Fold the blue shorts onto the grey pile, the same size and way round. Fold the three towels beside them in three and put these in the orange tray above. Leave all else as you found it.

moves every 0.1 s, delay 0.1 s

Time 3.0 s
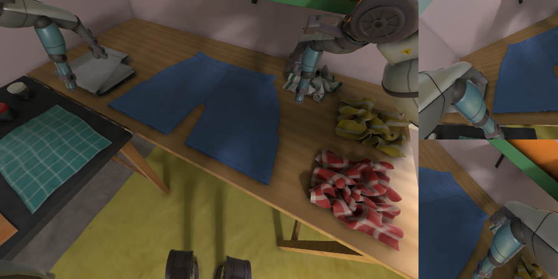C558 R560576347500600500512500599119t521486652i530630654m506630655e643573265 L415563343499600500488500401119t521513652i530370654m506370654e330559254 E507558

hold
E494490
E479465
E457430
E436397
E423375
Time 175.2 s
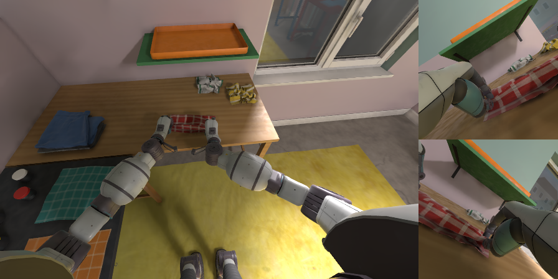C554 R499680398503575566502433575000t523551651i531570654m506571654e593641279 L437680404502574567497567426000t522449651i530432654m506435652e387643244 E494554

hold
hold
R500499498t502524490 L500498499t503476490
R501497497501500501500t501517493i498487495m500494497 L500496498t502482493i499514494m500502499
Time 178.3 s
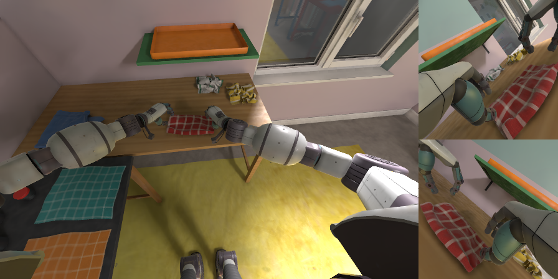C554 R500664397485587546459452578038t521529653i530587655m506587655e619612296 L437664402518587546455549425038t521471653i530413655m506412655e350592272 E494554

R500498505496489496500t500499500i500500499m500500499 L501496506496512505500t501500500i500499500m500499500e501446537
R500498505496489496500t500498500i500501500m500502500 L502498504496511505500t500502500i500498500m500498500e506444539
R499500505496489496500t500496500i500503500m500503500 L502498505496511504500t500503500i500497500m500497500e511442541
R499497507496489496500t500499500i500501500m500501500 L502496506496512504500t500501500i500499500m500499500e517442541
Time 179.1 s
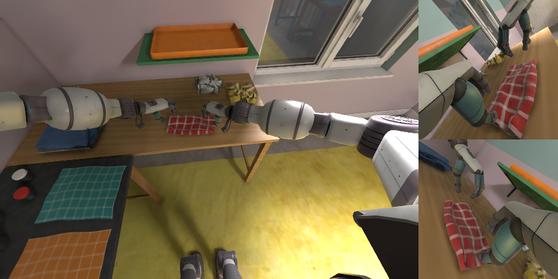C554 R499663401483594530429467562048t521524653i530592654m506592654e621587314 L438663406519593530426534442048t521476653i530408655m506407655e359553302 E494554

R497498510495486495500t500496500i500504500m500503500e480445535 L504498509495514506500t500504500i500496500m500497500e539468534
R496499508495488496500t500495500i500505500m500505500e477449531 L504498508496512505500t500505500i500496500m500495500e532481525
R496499507495490496500m500504500e472446531 L505501505496510505500i500496500e525491518
R498496510497492495500t501499500i500501500m500501500e475459524 L505498506497509505500t500502500i500499500m500499500e523493516
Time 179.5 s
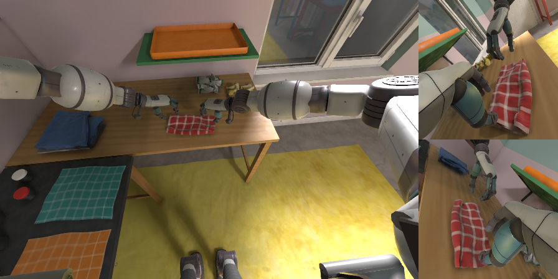C554 R497664404485597521416476549056t521520653i530596654m506596655e613567327 L439663409517596521414524456056t521480653i530404655m506404655e372540314 E494554

R498497510497493495500t501497500i500502500m500503500e485488511 L504499506497509504500t500503500i500497500m500498500e521496514
R498501506496492496500i500502500e494512502 L504500506497509504500m500498500e520499513
R497500505496491498500t500499500i499500500m500501500e496519499 L504500506497508504500t501500500i499500500m500499500e519501512
R496497509497490497500t500498500i500503500m500502500 L506498509497510504500t500502500i500498500m500497500e522502513
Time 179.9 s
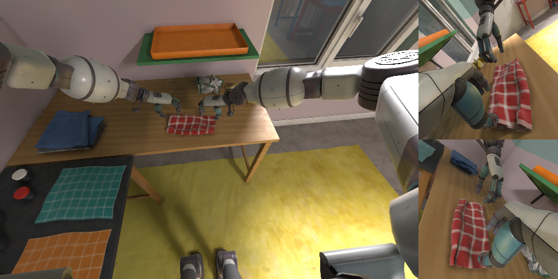C554 R497663408489598516411483541061t522517653i530599654m506599655e607560333 L440663411514598516408519465062t521483653i530401655m506401655e381539320 E494554

R493498512496487495500t500499500i500501500m501500500 L505499511496513505500t500501500i500499500m500499500e527507515
R491501512495485494500t500496500i500504500m500503500 L507502511495515506500t500504500i500496500m500497500e532514517
R492501515495484494500t500499500i500501500m500501500 L506502513495515507500t500501500i500499500m500501500e533517516
R492497516496486495500t500497500i500503500m500503500 L507498514496514506500t500503500i500497500m500497500e532518513
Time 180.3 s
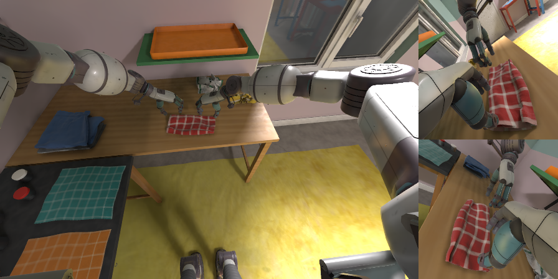C554 R495663411493599508404491525066t522515653i530601654m506601655e601567334 L442663414509599508402510482066t521485653i530399655m506399655e391541326 E494554

R493500513496487495500t500499500i500501500m500501500 L507500511496513506500t500501500i501500500m500499500e530522511
R494502509496490496500t500496500i500503500m500504500 L506502508496510505500t500503500i500497500m500496500e525522509
R495499509497492497500i500503500 L504500507497508504500t500503500i500497500m500497500e520517507
R497498506499496498500 L502499505e513510504
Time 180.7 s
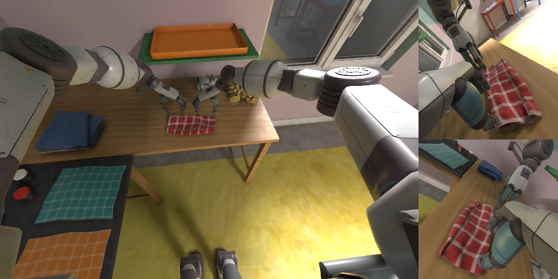C554 R492663416498600501400498507071t521512653i530604654m506604654e588571338 L444663419502600501400502499070t521487653i530397655m506397655e402549330 E494554

L501500502500502501500
hold
hold
hold
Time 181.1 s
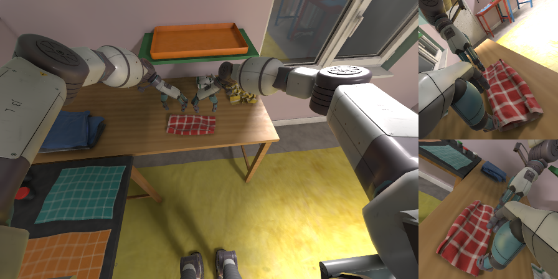C554 R492662418500600500400500503075t521510653i530606654m506606654e585570339 L445662420500600500400500504075t521490653i530394655m506394654e406552331 E494554

hold
hold
R500501501
L500500501
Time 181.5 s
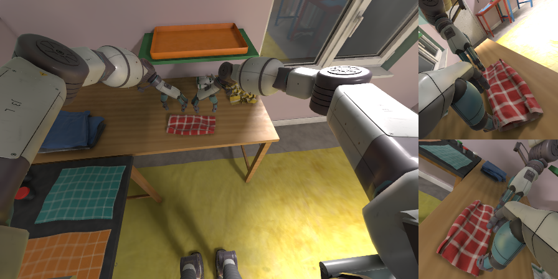C554 R492663417500600500400500504076t521510653i530606654m506606654e585570339 L445663420500600500400500504075t521490653i530394655m506394654e406552331 E494554

hold
hold
hold
R500502501 L500503500
R500505502 L501506500
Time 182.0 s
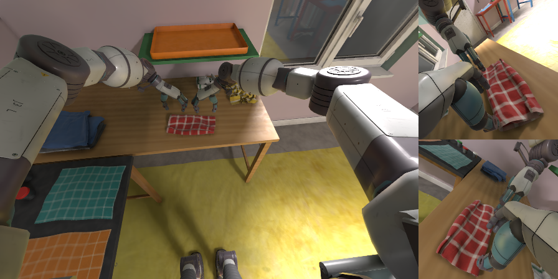C554 R491663418500600500400500504076t521510653i530606654m506606654e584571339 L445663421500600500400500504075t521490653i530394655m506394654e406552331 E494554

R500509503 L503510500e502513499
R500512503 L504512501e502517499
R501514504 L503514501e503520498
R500516503 L503516502e505521499
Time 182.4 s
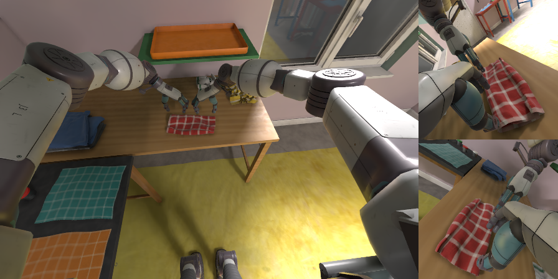C554 R492666419500600500400500504076t521510653i530606654m506606654e582573340 L446666421500600500400500504075t521490653i530394655m506394654e407557331 E494554

R500516504500499500500 L503517501e505523498
R500516503 L503517501e506523498
R500517502 L502517500e506522497
R500516501 L502517500500499500500e507522497
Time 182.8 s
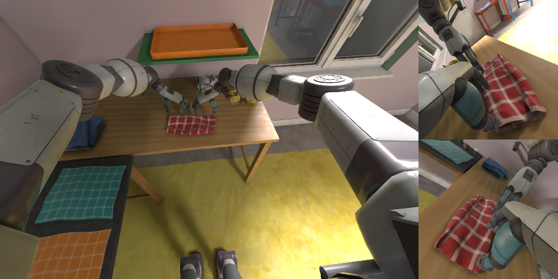C554 R492672420500600500400500503076t521510653i530606654m506606654e578577339 L447672421500600500400500504075t521490653i530394655m506394654e409566330 E494554

R500515500 L501516499e508519498
R501514500 L500514500e509515499
R500511500 L500510501e508510500
R500508500 L500508500e507508500
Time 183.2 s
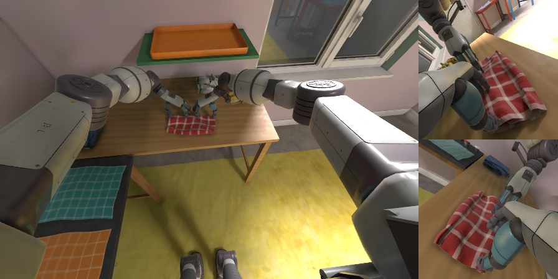C554 R492678421500600500400500503076t521510653i530606654m506606654e575581339 L447679421500600500400500503075t521490653i530394655m506394654e412573329 E494554

R500504500 L500505500e503505500
L500501500e501502500
Le500501501
hold
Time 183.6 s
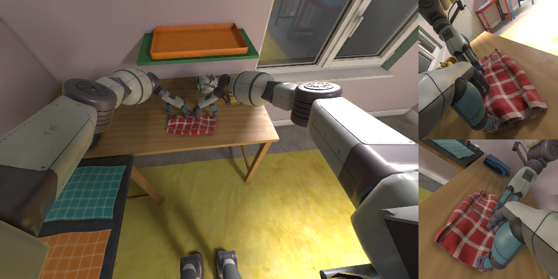C554 R492680421500600500400500503076t521510653i530606654m506606654e574582338 L447681422500600500400500503075t521490653i530394655m506394654e414575329 E494554

hold
R500501500
hold
hold
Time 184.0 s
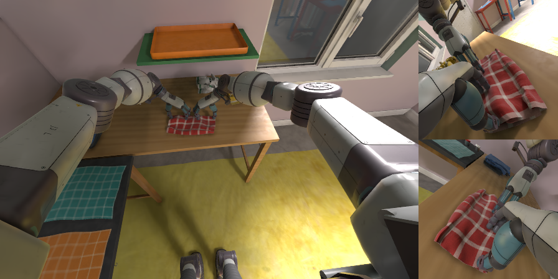C554 R492681420500600500400500503076t521510653i530606654m506606654e574582339 L447681421500600500400500503075t521490653i530394655m506394654e414575329 E494554

R500500499
hold
hold
hold
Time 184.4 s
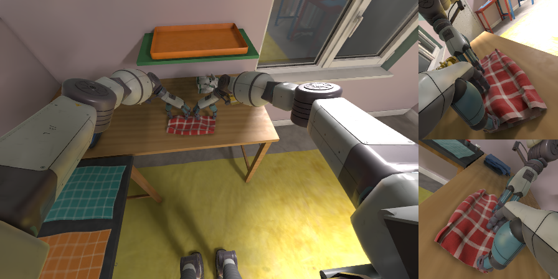C554 R492681420500600500400500503076t521510653i530606654m506606654e575582338 L447681421500600500400500503075t521490653i530394655m506394654e414575329 E494554

R500501500 L500501500
R500503500 L500503500
R500506500 L500506500
R500508500 L500508500
R500508500 L500509500
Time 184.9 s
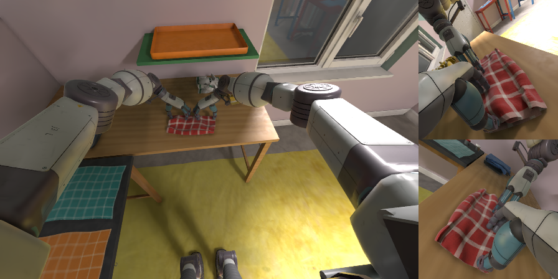C554 R492682420500600500400500503076t521510653i530606654m506606654e574583338 L447682422500600500400500503075t521490653i530394655m506394654e415576329 E494554

R500507501
R500504501 L500501501
R500504501
R500504500 L500502500
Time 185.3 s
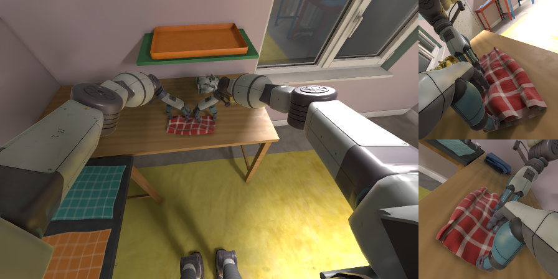C554 R492684421500600500400500503076t522509653i530606654m506606654e572585338 L447683422500600500400500503076t521490653i530394655m506394654e417579329 E494554

L500503501
R501503500t500501500 L500504501
Lt501500500
Rt500501500
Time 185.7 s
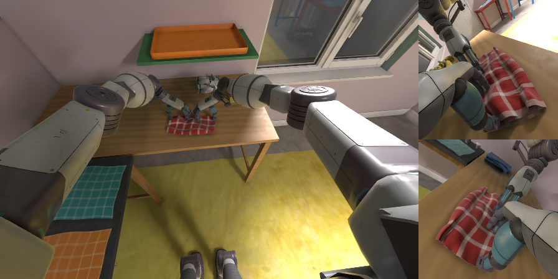C554 R492684421500600500400500503076t521509653i530606654m506606654e572585339 L447684422500600500400500503076t521490653i530394655m506394654e418579329 E494554

R500504501
hold
Lm500499500
hold
Rt501502500
hold
Lt502500501
R500500501t501502501m499501501 L500500501
R500494501 L500494501
R501485501 L499486501500501500500
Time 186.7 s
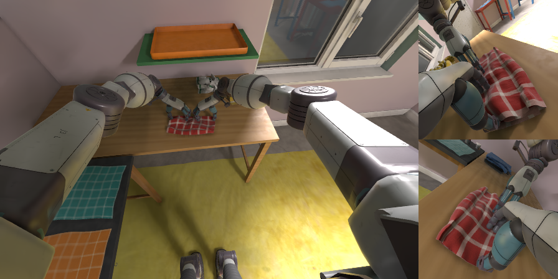C554 R492684421500600500400500503076t521509653i530606654m506606654e572585339 L447684422500600500400500503076t521490653i530394655m506394654e417579329 E494554

R501475501500501500500 L498476501
R501472499t500499499m501500499 L497471499500500500500t499499500i500502500m500501500
R501477497m501499499 L496472497t499494500i500505500m500503500
R501487496t500501499i500498500m501497499e508490502 L494475497499497499500t500490500i500508500m500504500
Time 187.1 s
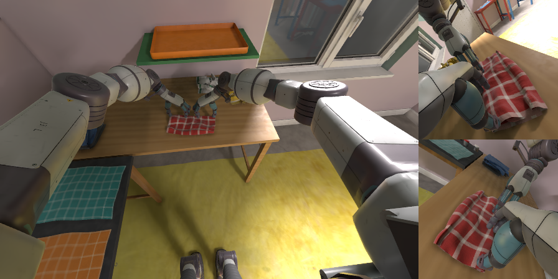C554 R492677420500600500400500503075t522511654i530606654m505607655e578580338 L447677422500600500400500504076t523490654i530394655m506394654e410570329 E494555

R501494498t500505500i500496500 L492476499500494498500t500502499i500498500m500499500
R502498498t500502500i500499500m500499500 L488478498500491498500i500495500
R503500496t499502500i500497500m500497500 L485480496500490498500
R503499495t500508500i500495500 L481479495500490498500
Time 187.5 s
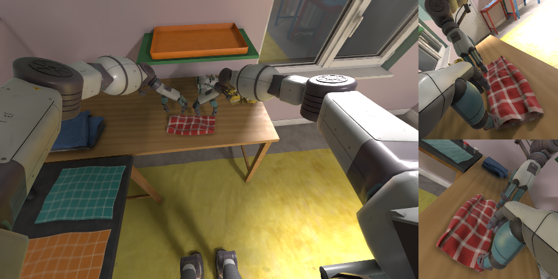C554 R492672419500600500400500503070t522513653i530603654m506604654e580577339 L444666420501600500400501496073t522488653i530396655m506395654e399560327 E494554

R504499494t500501500i500499500m500499500 L478479493500491498500
R503501493t500503500i500497500m500497500 L475481492500491498500
R504501493i500497500m500495500 L472484492500491498500
R504500492t500504500i500495500 L469485491500490498500
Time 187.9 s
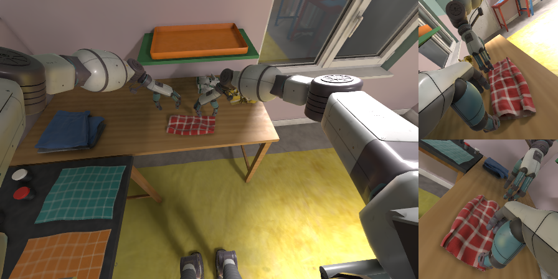C554 R494671417500600500400500504064t522517653i530601654m506602654e583576338 L435657418503600501401503483076t522490653i530394655m506394654e385551322 E494554

R505500492i500496500m500496500 L465486490500490498500e468483480
R505501490t500504500i500495500m500496500 L463487489500490498500e469485479
R506501490t500503500m500496500 L460489488500491498500e470489478
R506500490t500503500i500496500m500496500 L460492488500491498500e471493477
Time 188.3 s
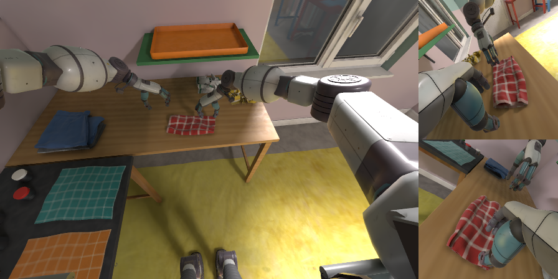C554 R496671414500600500400500504054t522521653i530595655m506596654e588575337 L422651414505600502405506470076t522490653i530394655m506394654e373544314 E494554

R505500492t500503500m500499500 L462495489500492498500e475495478
R504501492499500500500t500511499i500492499m500497500 L468498490500494498500
R504502494t500501500i500499500 L474499493500495499500
R503501495t500502500i500498500m500499500 L483500496
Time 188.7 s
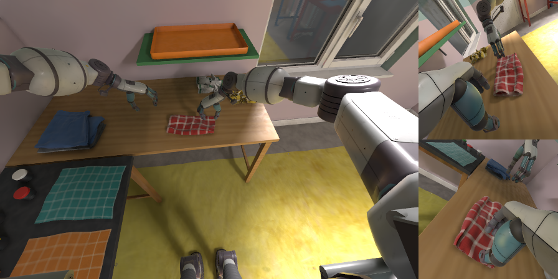C554 R498671411500600500400500504044t522526653i529589654m506592654e592575336 L408648410508600503409508459076t522490653i530394655m506394654e362542306 E494554

Rt499497501i500503501m500499501 L493500498500498500500
hold
Rt500499500
hold
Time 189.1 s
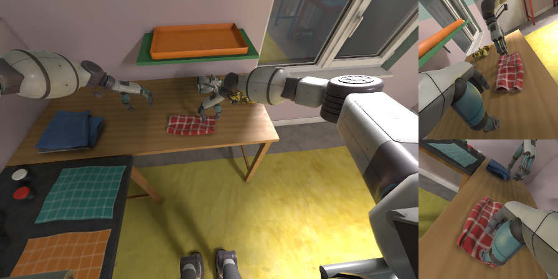C554 R498671409500600500400500504043t521526653i529590655m506590655e593574335 L403648409508600504410509456076t522490653i530394655m506394654e359542303 E494554

hold
hold
hold
L500501499
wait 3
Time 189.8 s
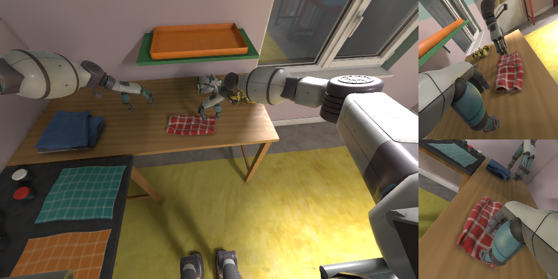C554 R498671409500600500400500504043t521526653i529590655m506590655e593575335 L403648409508600503410509456076t522490653i530394655m506394654e359542303 E494554

R499503500t500499500m500501499
R498506499i500501499
R498510498t500499500i500501500
R497511498t500498500i500501500m500501500
R497512498i500501500e497504500
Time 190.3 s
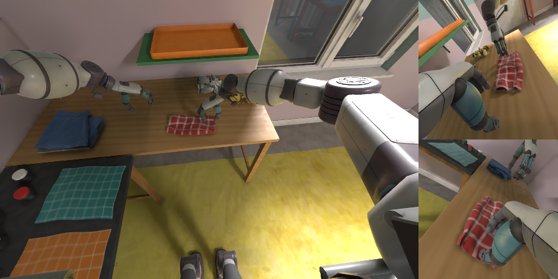C554 R498673409500600499400500504045t521526653i530591654m506591654e592576335 L403649409508600503410509456076t522490653i530394655m506394654e359542303 E494554

R496512498501500500500i500501500m500501500e497504500
R498511498e498504500
R498508498e498504499
hold
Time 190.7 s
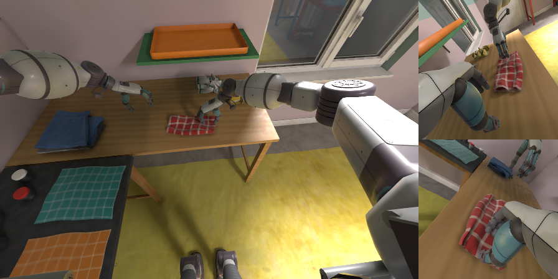C554 R497678408500600500400500503047t521524653i530592655m506592654e591578335 L403648408508600503410509456076t522490653i530394655m506394654e359542303 E494554

hold
hold
hold
R500503500
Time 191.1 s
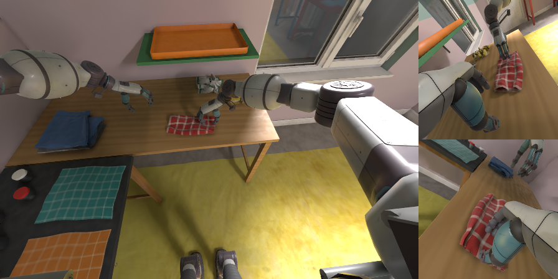C554 R497679408500600500400500504047t521524653i530592655m506592654e591578335 L403648409508600503410509456076t522490653i530394655m506394654e359542303 E494554

R500508500
R500513500
R500514500
R500511500
